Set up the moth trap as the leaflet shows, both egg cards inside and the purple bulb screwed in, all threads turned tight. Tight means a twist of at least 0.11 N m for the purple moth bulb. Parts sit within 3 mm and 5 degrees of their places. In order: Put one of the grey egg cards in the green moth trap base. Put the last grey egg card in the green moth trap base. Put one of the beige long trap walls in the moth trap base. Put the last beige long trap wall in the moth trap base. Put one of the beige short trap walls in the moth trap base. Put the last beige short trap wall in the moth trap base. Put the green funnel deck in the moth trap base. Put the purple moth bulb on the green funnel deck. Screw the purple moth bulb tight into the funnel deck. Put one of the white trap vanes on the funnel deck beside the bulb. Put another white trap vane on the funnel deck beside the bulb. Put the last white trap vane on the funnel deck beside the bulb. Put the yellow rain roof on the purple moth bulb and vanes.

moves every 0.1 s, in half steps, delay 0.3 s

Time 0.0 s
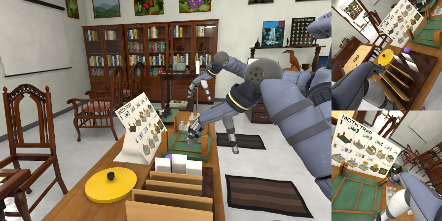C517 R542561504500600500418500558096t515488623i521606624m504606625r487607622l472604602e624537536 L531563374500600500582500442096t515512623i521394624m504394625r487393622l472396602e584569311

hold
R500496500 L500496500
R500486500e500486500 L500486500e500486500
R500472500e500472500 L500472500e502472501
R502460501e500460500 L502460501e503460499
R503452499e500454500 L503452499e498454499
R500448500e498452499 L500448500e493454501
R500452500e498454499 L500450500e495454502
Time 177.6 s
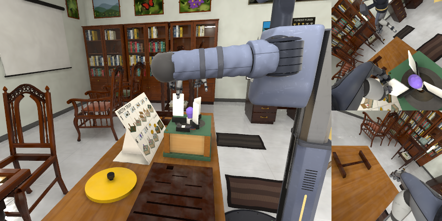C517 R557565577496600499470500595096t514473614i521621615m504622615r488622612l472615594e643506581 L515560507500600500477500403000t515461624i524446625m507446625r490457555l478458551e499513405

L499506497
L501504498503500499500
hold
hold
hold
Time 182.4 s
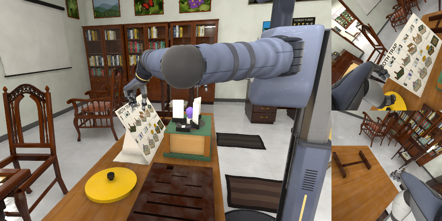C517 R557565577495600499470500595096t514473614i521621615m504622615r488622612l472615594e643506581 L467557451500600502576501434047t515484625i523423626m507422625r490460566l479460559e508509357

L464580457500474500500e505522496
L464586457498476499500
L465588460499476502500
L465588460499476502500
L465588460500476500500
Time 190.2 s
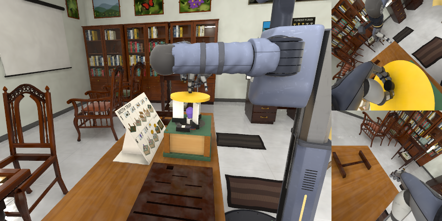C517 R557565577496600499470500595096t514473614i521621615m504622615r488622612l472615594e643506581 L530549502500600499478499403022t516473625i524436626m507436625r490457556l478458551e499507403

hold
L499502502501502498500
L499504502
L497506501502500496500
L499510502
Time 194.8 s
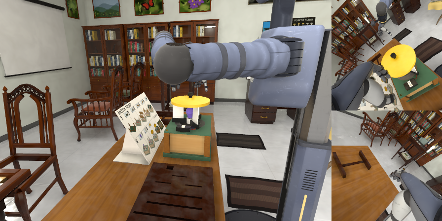C517 R557565577495600499470500595096t514473614i521621615m504622615r488622612l472615594e643506581 L509541468503600501477501403040t515481625i524426626m507426625r490460566l478461560e504508367

done
